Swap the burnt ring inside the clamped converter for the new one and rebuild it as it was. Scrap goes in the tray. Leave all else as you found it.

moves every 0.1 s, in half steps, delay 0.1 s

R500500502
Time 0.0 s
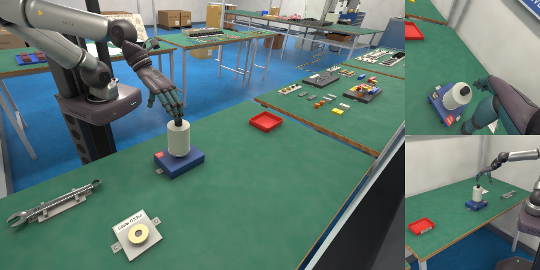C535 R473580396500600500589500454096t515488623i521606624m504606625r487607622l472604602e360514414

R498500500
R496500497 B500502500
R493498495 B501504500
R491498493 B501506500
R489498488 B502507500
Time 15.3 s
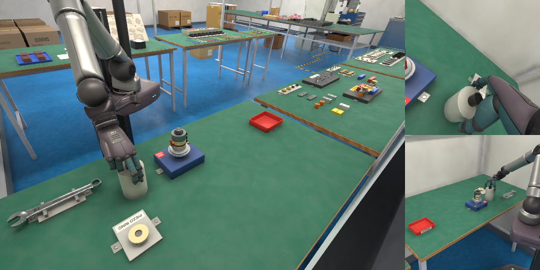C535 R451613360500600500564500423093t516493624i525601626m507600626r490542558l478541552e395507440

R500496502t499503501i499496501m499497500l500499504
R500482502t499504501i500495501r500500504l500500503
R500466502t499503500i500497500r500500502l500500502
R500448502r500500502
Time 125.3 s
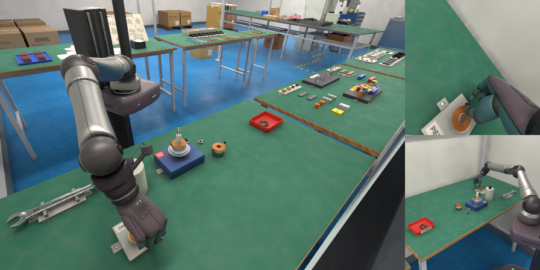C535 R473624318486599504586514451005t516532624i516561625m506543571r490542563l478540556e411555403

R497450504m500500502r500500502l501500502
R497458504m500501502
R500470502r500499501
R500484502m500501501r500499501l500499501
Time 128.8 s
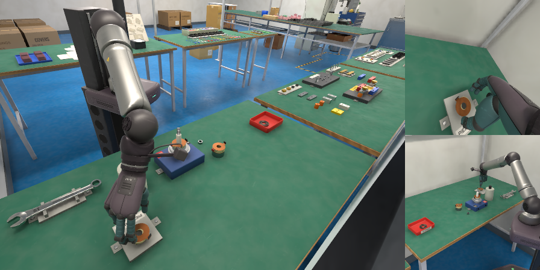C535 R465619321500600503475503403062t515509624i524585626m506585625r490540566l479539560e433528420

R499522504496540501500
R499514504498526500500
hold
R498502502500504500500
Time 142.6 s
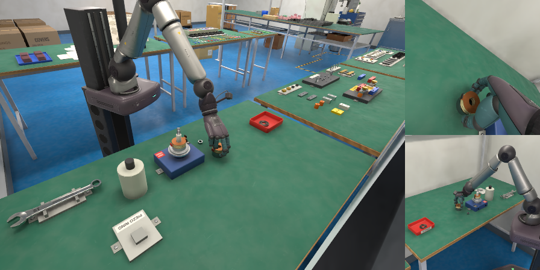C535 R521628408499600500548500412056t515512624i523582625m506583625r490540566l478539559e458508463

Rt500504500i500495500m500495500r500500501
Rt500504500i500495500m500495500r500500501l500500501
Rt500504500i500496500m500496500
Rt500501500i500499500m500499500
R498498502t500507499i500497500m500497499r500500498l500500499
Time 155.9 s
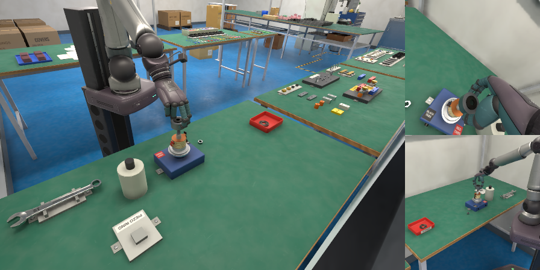C535 R484590394500600500565500424044t515517624i524575625m506575625r490543557l478541551e415493472

R500534500m500493498
R498530500t501515498i499492499
R498522500t501513498i499493499m500494499
R498514502t501512498m500495499
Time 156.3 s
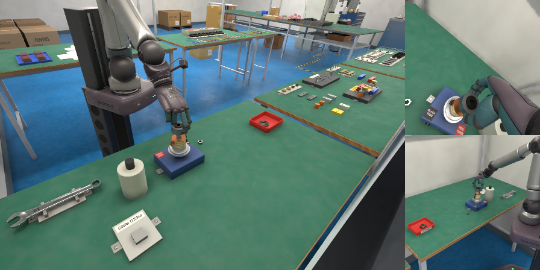C535 R484596394499600501565501424043t515517624i524575626m506575625r490543556l478541551e417493469

R498510502t500510499i499494499
R498510502t500509499i499495499m500496499
R498510502t500508499
R498512502i500496499r500500501
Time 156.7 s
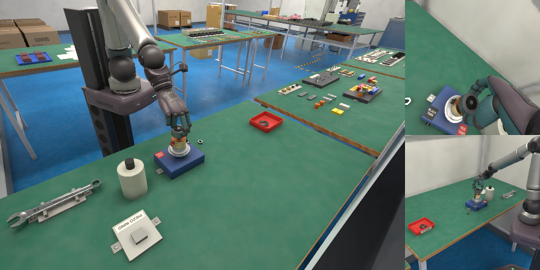C535 R484598394499600501565501424044t515517625i524575626m506575625r490543556l478541551e418494467

R498512502t501510499i500495499
R498512500t501512498i499494499m500495498
R498508500t501513498r500500499
hold
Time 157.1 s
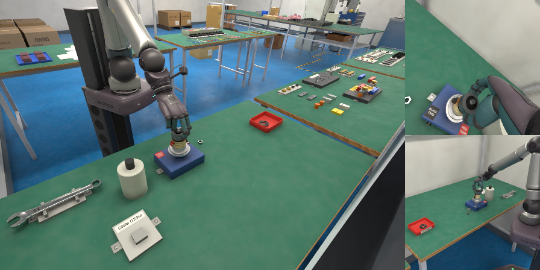C535 R484601394499600501565501424043t515517625i524575625m506575625r490543557l478541551e418494466

R498500502t501514498i499493499m500494499
Rt501515498i499492499m500493499
Rt501516497
Rt501515497m500493498
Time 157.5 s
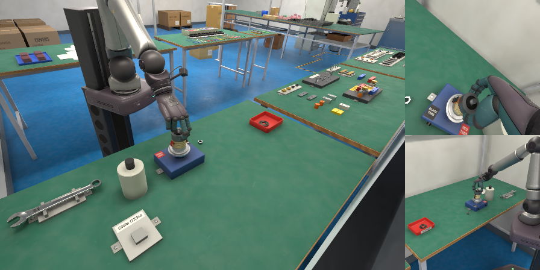C535 R484602394499600501565501424043t515517625i524575625m506575625r490543556l478541551e419494465

Rt500513498i500493499m500494498
R500500502t500506499i500496499m500497499
Rt500500501i499500500m500500501
Rt500498500i499502500m500502500
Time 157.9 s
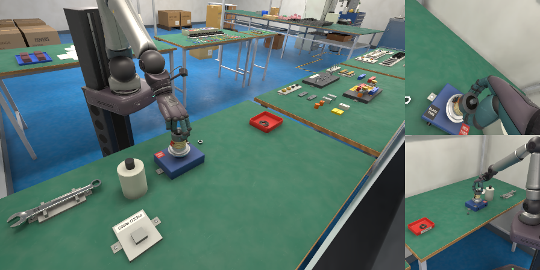C535 R484602394499600500565501424043t515517624i524575626m506575625r490543556l478541551e419494465

Rt500497500i500505500m500504500
Rt500491499i500510499m500511499r500499502l500499502
Ri500508500m500509500r500499504l500499504
Rt500495500l500499503
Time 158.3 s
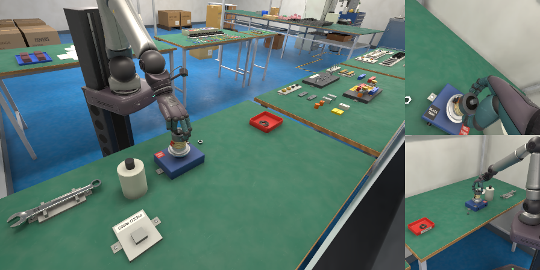C535 R484602395499600500565501424057t514510624i524583625m506583625r490542557l478541552e419494465

R498498500m500501500r500499506l501499505
R498490500t501501500
R498476500r500499505l501499504
R498462502r500500502l500500502
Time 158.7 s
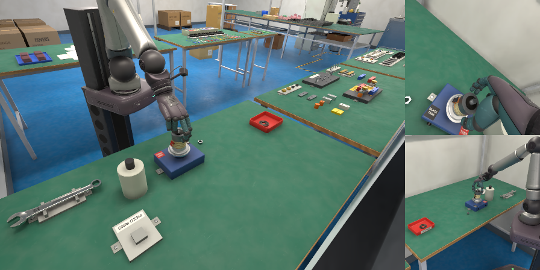C535 R484601394499600501565501424063t515508624i523586626m506585625r490541564l479539558e419494465

R498450502r500500502
R498452502
R498464500
R500478500
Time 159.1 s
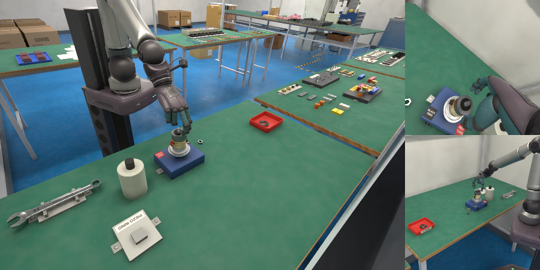C535 R484594395499600500565501424062t515508624i523586626m506585625r490541566l478539559e417493469

hold
hold
R498498502
hold
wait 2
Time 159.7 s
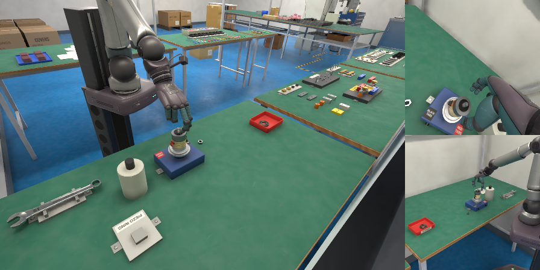C535 R484592395499600501565501424062t515508624i523586626m506585625r490541566l478539559e416493471

Rt500498500i499503500m500495499
Rt500492501i497509501m499478490
Rt500485500i494516499m499465472
Rt500483499i493516498m500467457
Rt500487498m501481465
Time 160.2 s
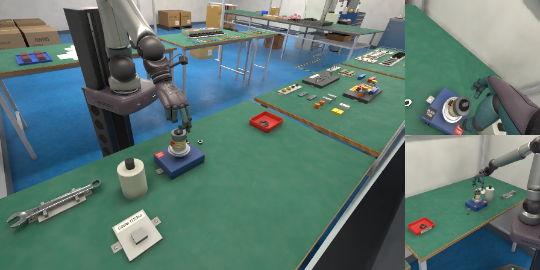C535 R484592395499600501565501424064t515500625i520595626m505563614r490541566l478539559e416493471

hold
Rm500498493
Rm500499494
R500500502t500505502i500490502
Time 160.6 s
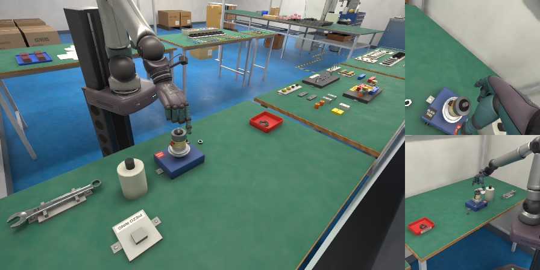C535 R484592395499600501565501424072t515488623i515606624m506544579r490541566l478539559e416493471

R506510515498494500500t500512502i500483502
R518524531498484500500t500511501i500485501
R531542553500470500500t500512500i500489500
R543556569500460500500t500509500i500490500
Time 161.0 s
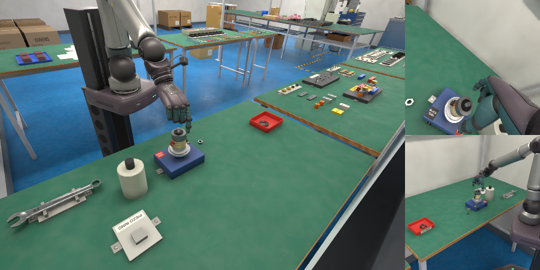C535 R485593397499600500568501426054t515498625i515590626m506543574r490541566l478539559e416493471

R551566584500454498500t500511500i500489500
R556572591500450498500t500512500i500489500
R556574593500448498500t500510500i500488500
R552574588500448498500t500510500i500495500
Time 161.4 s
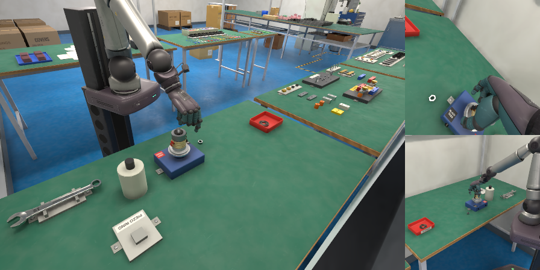C535 R492602407499600500582501443038t515508625i516579626m506543574r490541566l478539559e416495464

R542572573500456498500t500509500i500494500
R533566553500464498500t500501500i500498500
R521564535500474498500t500503499i500491498r500500499
R511562522500480498500t500504500i499499500r500499500
